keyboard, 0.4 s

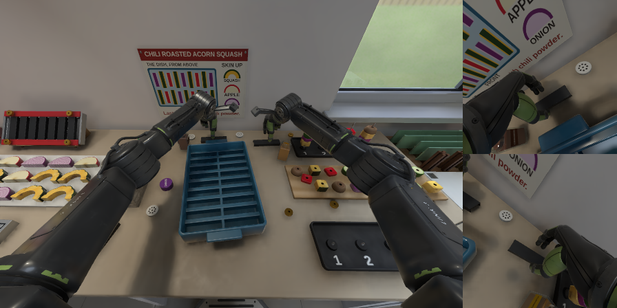R 164 460 593, 0 100 -1, -5 1 100, 42, tips 15 18 124, 24 75 125, 6 75 125, -10 40 66, -21 39 60. L -84 461 616, -1 100 -1, 6 -1 -100, 42, tips 15 -18 125, 24 -75 125, 7 -75 125, -10 -41 66, -21 -38 59. Base. Head 0 44. Camera 514, 0 70 72, 100 0 0

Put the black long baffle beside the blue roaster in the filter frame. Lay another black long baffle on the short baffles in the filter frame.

R> a1 L> a1
